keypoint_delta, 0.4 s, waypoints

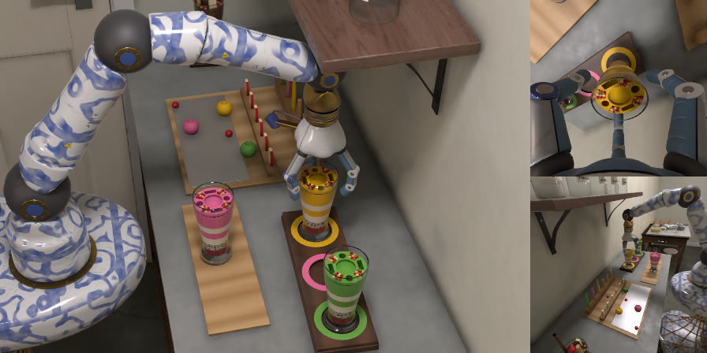R 99 1065 1175, 0 100 0, 79 0 62, 88, tips 0 -52 146, 45 26 147, -45 26 146. Base. Camera 2053, 0 67 74, 100 0 0

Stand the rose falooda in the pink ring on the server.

R489465498505503497512496503t500500500i501501500m500500500
